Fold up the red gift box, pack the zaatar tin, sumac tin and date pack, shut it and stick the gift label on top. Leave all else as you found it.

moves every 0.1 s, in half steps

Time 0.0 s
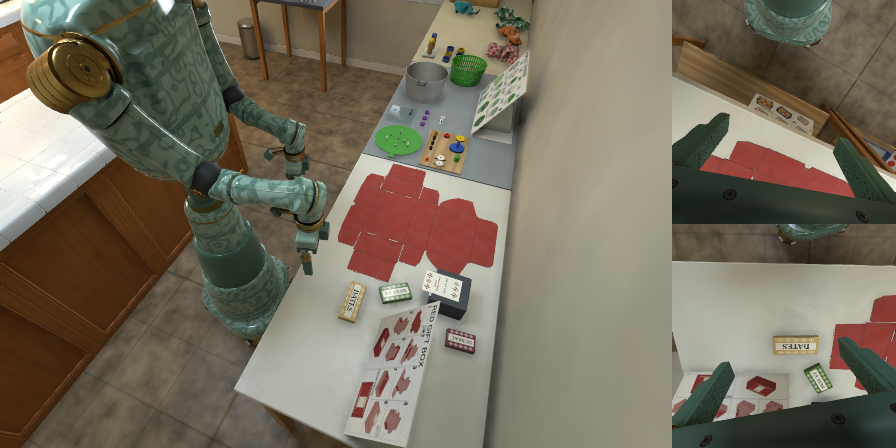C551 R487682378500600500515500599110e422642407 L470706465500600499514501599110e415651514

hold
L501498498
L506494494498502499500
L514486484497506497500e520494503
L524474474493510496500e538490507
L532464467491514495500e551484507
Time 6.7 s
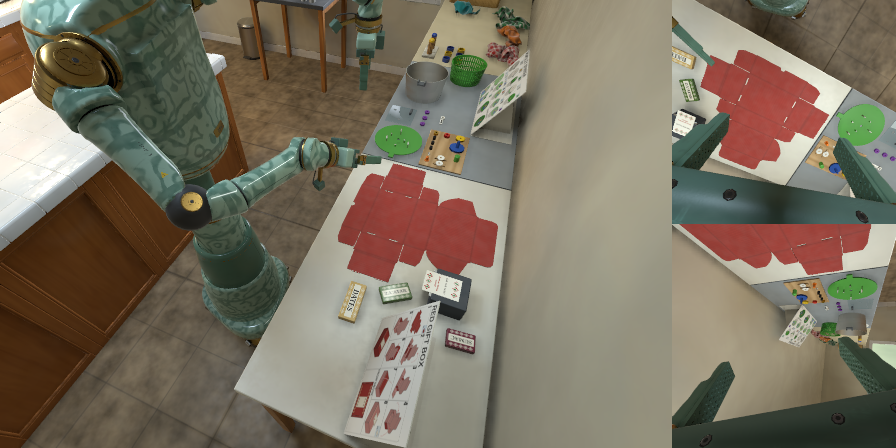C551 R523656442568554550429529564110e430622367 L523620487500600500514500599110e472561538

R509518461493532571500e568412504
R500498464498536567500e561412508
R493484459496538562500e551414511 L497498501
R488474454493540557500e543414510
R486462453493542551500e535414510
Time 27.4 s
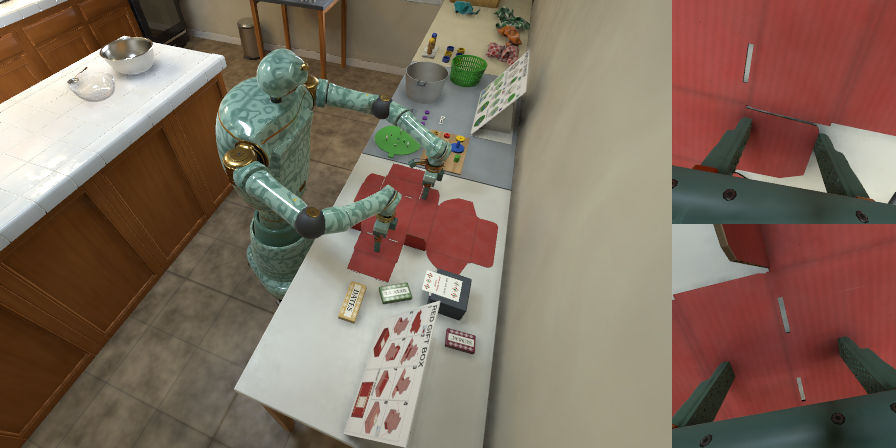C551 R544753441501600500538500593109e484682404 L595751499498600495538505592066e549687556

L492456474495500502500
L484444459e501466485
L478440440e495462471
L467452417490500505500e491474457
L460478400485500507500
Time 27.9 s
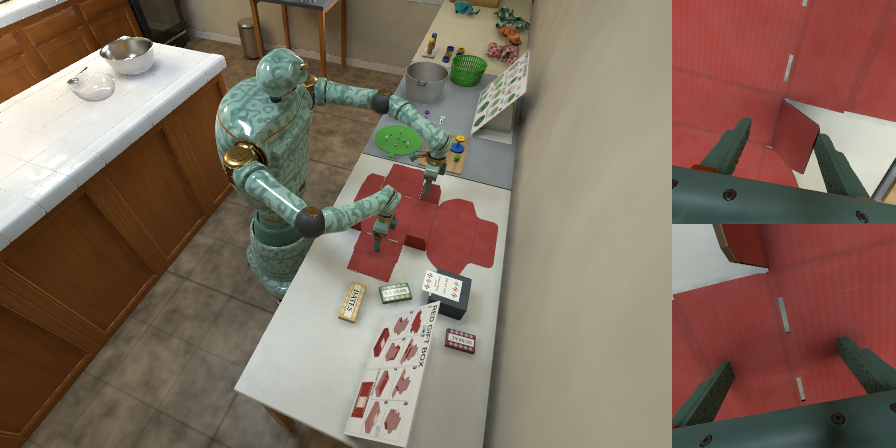C551 R544753441501600500538500592109e485682404 L591735489498600493537507593066e549679550

L458512393480502510500
L461546398480502510500
L471578423484500509500
L484592452487500506500
L490564467
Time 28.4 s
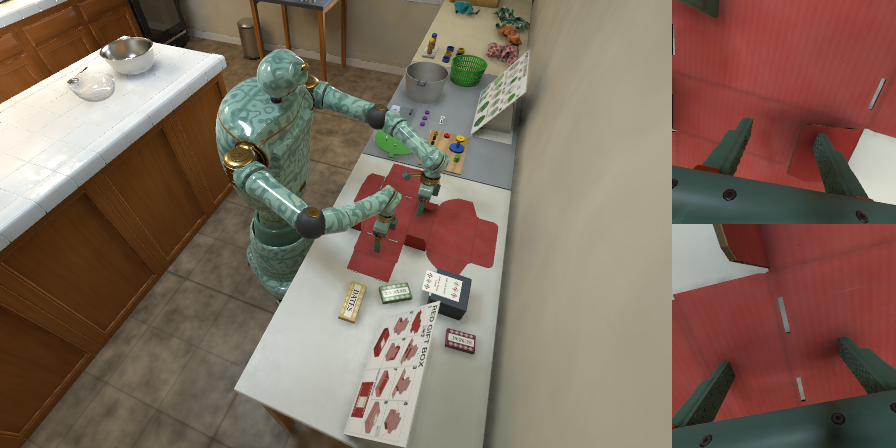C551 R544753441501600500538500592109e484682404 L583746469492598482537519591065e543685536

L494542481
L501498496
L501458509
L481450525
L456462542e539468598
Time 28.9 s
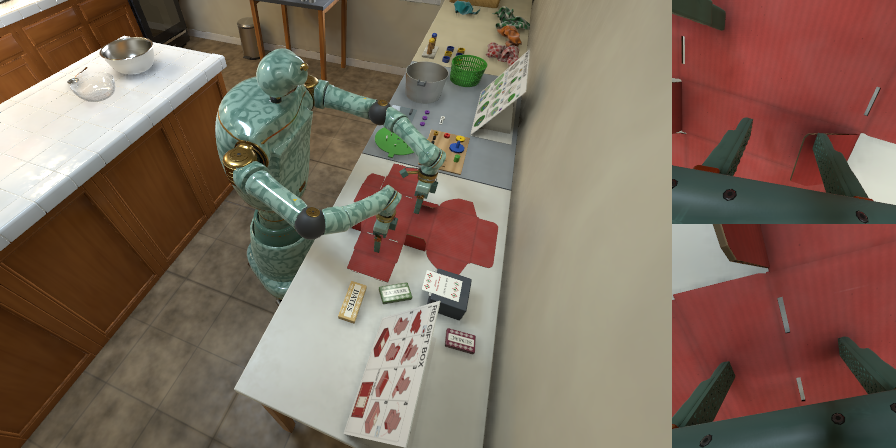C551 R544753441501600500538500592109e485682404 L579741472493598481537520590065e546684541

L443480561502500501500
L440498577504500501500
L443512588506500500500
L445518593508500501500
L447518594508500501500
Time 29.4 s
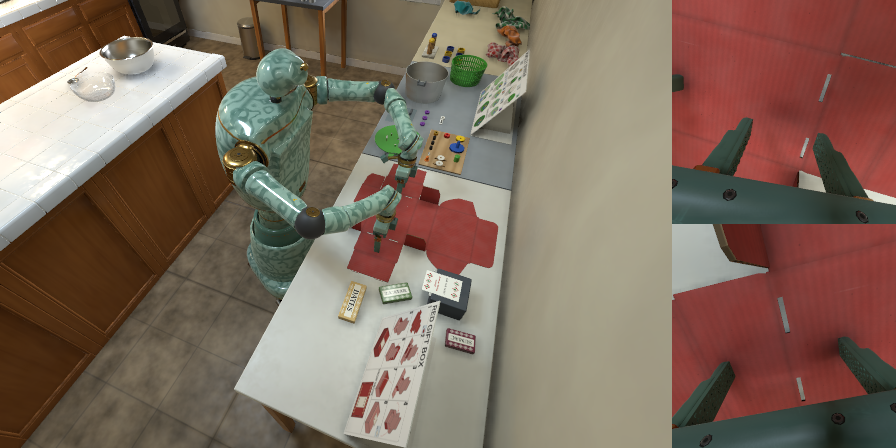C551 R544753441501600500538500592109e485682404 L564742493495599484537516591065e551679569

L449520595511500499500
L449520595511500499500
L449520595511500499500
L451524587509500499500
L458530574508500501500
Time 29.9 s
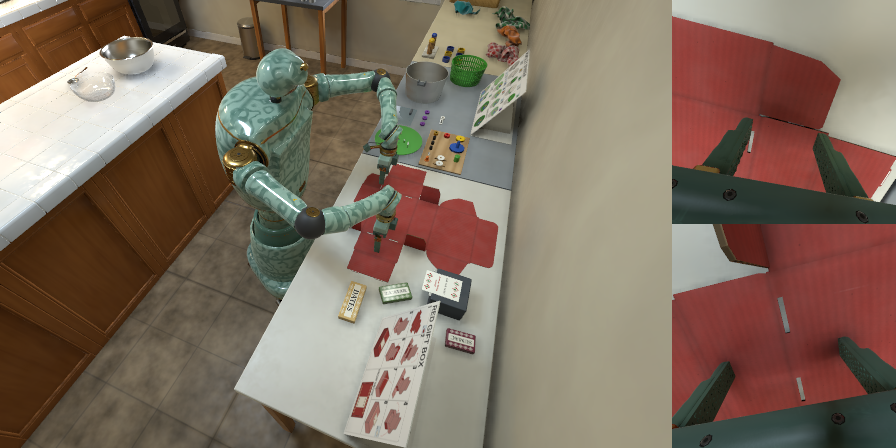C551 R544753441501600500538500592109e485682404 L551747517498600491538509592065e548679591

L469538549506500500500
L484544516
L492534491
L494516479
L495508477
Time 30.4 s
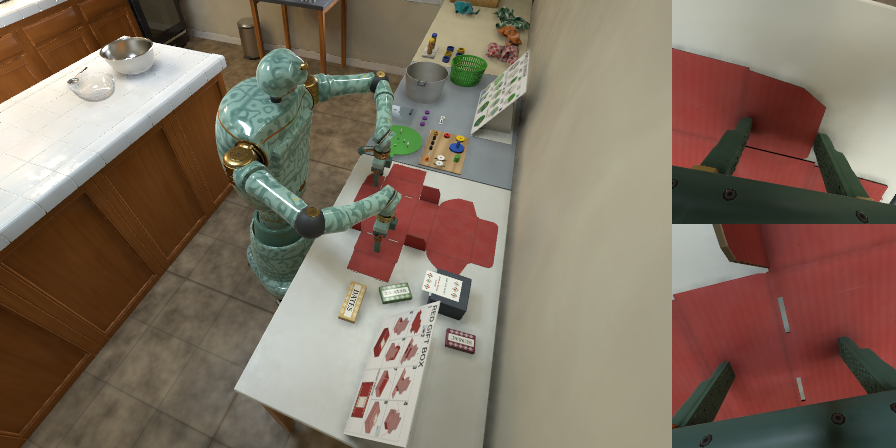C551 R544753441501600500538500592109e485682404 L547753520498600495538505593066e547682593

L496506482
hold
hold
L500492487
L499476485
